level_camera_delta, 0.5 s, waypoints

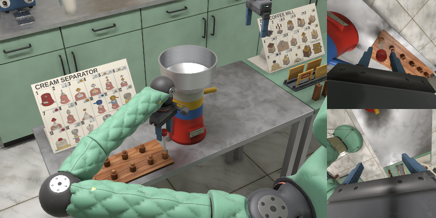R 339 603 1310, 0 100 -1, -29 1 96, 110. L -28 905 1045, 0 100 0, -61 0 -79, 50. Base. Camera 1046, -2 60 80, 100 3 0

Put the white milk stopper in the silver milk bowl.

R500500500 L500500501500500500452 B500500500
